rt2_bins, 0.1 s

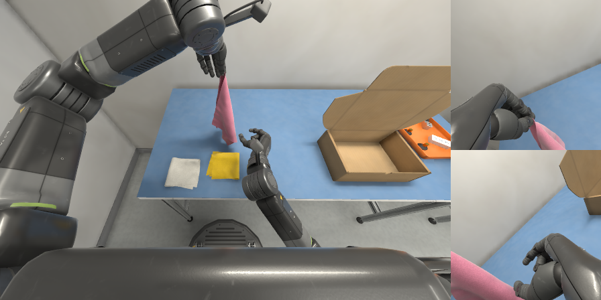R 435 -79 950, 80 49 -35, 52 -85 0, 17, tips 15 24 124, 15 70 125, 6 44 74, -10 40 66, -22 39 60. L 518 12 1133, 19 -15 -97, -98 -14 -17, 0, tips 17 -49 123, 23 -55 127, 5 -42 123, -13 -47 122, -28 -49 110. Base. Head 0 54. Camera 82 0 1375, 55 0 -83, 0 -100 0

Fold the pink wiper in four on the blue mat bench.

0 128 129 128 128 128 126 209 128 128 128 128 128 128 128 128 128 128 128 128 128 128 128 128 127 128 126 134 138 255 128 128 128 128 128 128 128 128 128 128 128 128 128 128 128 128 128 128 128 128
